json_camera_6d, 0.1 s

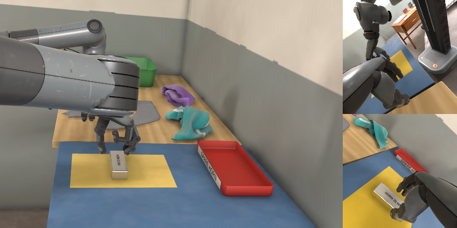R -145 87 1103, -9 95 31, 95 -1 31, 44, tips 17 17 124, 26 77 125, 6 77 125, -13 40 66. L -247 -3 1257, -10 95 29, -23 -30 93, 44, tips 17 -17 123, 26 -77 124, 6 -77 124, -13 -40 67. Camera 494, 10 -95 -30
{"right": {"position": [-0.145, 0.087, 1.103], "rotation": [-0.294, -0.325, 0.899, 0.951, -0.007, 0.308], "gripper": 0.044, "thumb": [0.017, 0.017, 0.124], "index": [0.026, 0.077, 0.125], "middle": [0.006, 0.077, 0.125], "ring": [-0.013, 0.040, 0.066]}, "left": {"position": [-0.247, -0.003, 1.257], "rotation": [-0.969, -0.026, -0.244, -0.225, -0.304, 0.926], "gripper": 0.044, "thumb": [0.017, -0.017, 0.123], "index": [0.026, -0.077, 0.124], "middle": [0.006, -0.077, 0.124], "ring": [-0.013, -0.040, 0.067]}}

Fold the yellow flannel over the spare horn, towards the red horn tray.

{"right": {"position": [-0.158, 0.088, 1.088], "rotation": [-0.521, -0.314, 0.794, 0.848, -0.085, 0.523], "gripper": 0.044, "thumb": [0.017, 0.017, 0.124], "index": [0.027, 0.077, 0.125], "middle": [0.006, 0.077, 0.124], "ring": [-0.013, 0.041, 0.066]}, "left": {"position": [-0.247, -0.003, 1.257], "rotation": [-0.969, -0.027, -0.244, -0.225, -0.304, 0.926], "gripper": 0.044, "thumb": [0.017, -0.017, 0.123], "index": [0.026, -0.076, 0.125], "middle": [0.006, -0.077, 0.124], "ring": [-0.013, -0.039, 0.067]}}
